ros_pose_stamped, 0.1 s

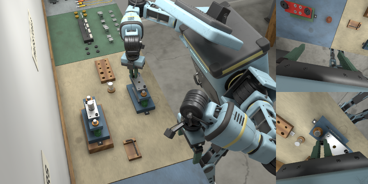R 395 -201 1015, 0 0 -100, -81 59 0, 12. L 376 398 1204, 0 0 -100, 0 -100 0, 110. Base. Camera 679 897 2060, -18 -67 -72, -95 30 -4
right_pose: {position: {x: 0.3950, y: -0.2015, z: 1.0150}, orientation: {x: -0.453, y: 0.892, z: -0.001, w: 0.001}}
right_gripper: {position: 0.0120}
left_pose: {position: {x: 0.3761, y: 0.3975, z: 1.2045}, orientation: {x: 1.000, y: 0.000, z: -0.001, w: 0.001}}
left_gripper: {position: 0.1100}
base: {forward: 0.0000, left: 0.0000, turn_left: 0.000}

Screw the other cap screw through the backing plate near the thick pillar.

right_pose: {position: {x: 0.3955, y: -0.2007, z: 1.0161}, orientation: {x: -0.228, y: 0.974, z: 0.002, w: 0.004}}
right_gripper: {position: 0.0004}
left_pose: {position: {x: 0.3762, y: 0.3979, z: 1.2042}, orientation: {x: 1.000, y: 0.000, z: -0.001, w: 0.001}}
base: {forward: 0.0000, left: -0.0001, turn_left: 0.000}
